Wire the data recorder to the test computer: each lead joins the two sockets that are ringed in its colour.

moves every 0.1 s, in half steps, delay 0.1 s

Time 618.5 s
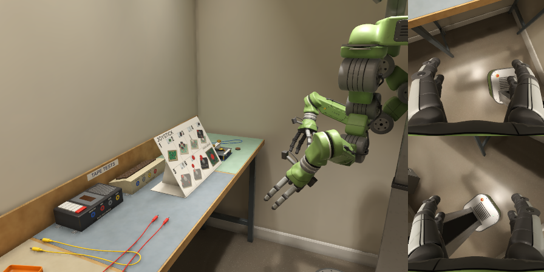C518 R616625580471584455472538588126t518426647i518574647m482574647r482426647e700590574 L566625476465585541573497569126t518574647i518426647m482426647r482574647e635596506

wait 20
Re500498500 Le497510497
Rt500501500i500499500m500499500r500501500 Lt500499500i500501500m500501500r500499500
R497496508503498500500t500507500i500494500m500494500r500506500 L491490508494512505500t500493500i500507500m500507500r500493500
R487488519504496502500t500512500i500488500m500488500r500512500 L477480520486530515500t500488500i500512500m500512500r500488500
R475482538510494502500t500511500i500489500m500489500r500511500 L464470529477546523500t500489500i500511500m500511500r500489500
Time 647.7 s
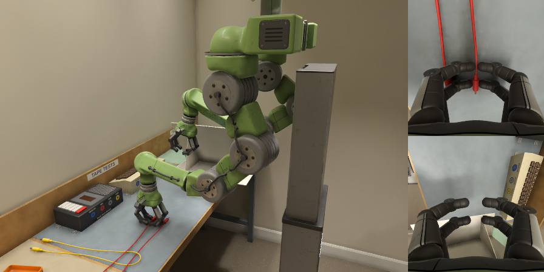C518 R472616556476597507410475536020t518482631i518518630m482517630r482482630e556583531 L446665495499600501407499537000t518508630i518492630m482487630r482513630e508599448

Lt500496500i500505500
Lt500496500
Lt500497497i500506496m500506497r500494497
Lt500489491i500518487m500518489r500482489
Lt500482485i500527477m500527480r500474481
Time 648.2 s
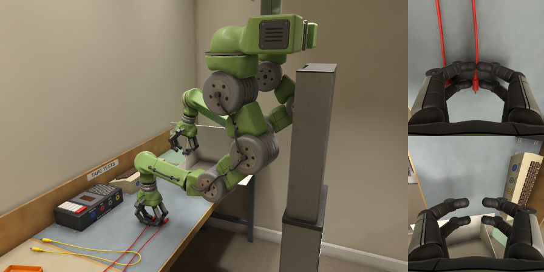C518 R472616556476597507410475536020t518482631i518518630m482517630r482482630e556583531 L446665494499600500407499537000t518507631i518493631m482488630r482512630e508599448

Lt500481485i500528476m500528478r500473479
Lm500527479r500474480
Lm500527480
hold
hold
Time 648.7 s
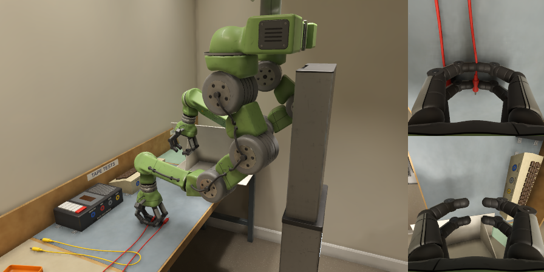C518 R472616556476597507410475536020t518482631i518518630m482517630r482482630e556583531 L446665494499600500407499537000t519505629i518495629m482490628r482510628e508599448

hold
R498498486499500498500 L503480497
R495500470e493508501 L502454496
R491508447499500496500e489520499 L489434491501498502500i500527477
R487516427498500494500e486518499 L476426481501494504500r500473480
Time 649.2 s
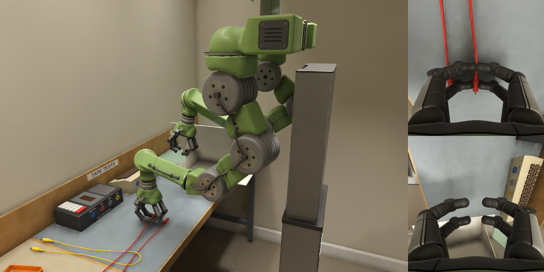C518 R471616552477597507410476537020t518482631i518518630m482517630r482482630e555585531 L445659494499600501407499537000t519505629i518495629m482490628r482510628e508597447

R483526417496500493500e482508497 L455432467502482511500
R483534411498498491500 L436444455506470519500
R484538408498498491500 L428454448507468520500
R482540407496500490500 L427456447507470520500t500482486
R482542407495500491500 L427458447509470519500
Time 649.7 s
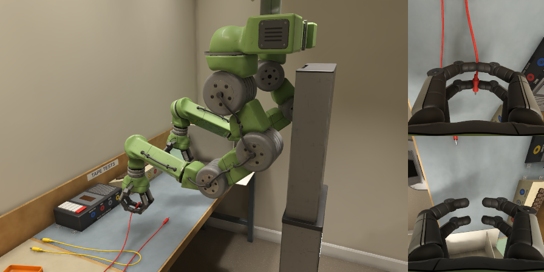C518 R466625528485599505408484537020t518482631i518518630m482517630r482482630e548585530 L430643484485599504402485516000t519505629i518495629m482490629r482510628e506594446

R482542407496500493500 L426458448509470519500
R481542405496500493500 L426458448509470519500
R482542407495500491500 L428458448511472519500
R484538418495500491500 L434460452513474518500
R486538430495500494500 L442466458510478515500
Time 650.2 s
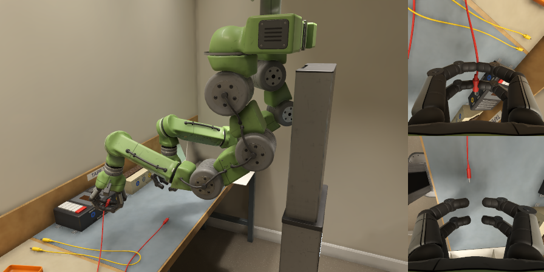C518 R461637503494600503407494537020t518482631i518518630m482517630r482482630e536585523 L408632470467594508406469487000t519505629i518495629m482490629r482510628e500594445

R490544445496498495500 L462474472506484510500
R491548463496498495500 L484486488504492507500
R494546478497500497500 L497494497
R498540489497500497500
R502524496
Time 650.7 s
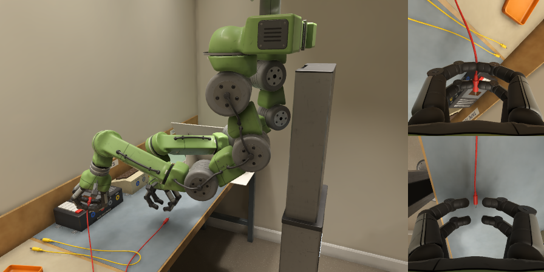C518 R458649491500600501407500537020t518482631i518518630m482517630r482482630e530587519 L401627464460591509410463476000t519505629i518495629m482490629r482510628e498595445

hold
hold
R501498502 L503498500
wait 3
R503498503 L504498502
hold
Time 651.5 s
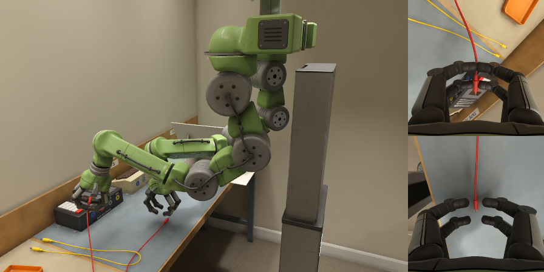C518 R458651491500600500407500537020t518482631i518518630m482517630r482482630e530588519 L401627464460591509410463476000t519505629i518495629m482490629r482510628e498595445

hold
hold
R503514497
R500530494
R500540494
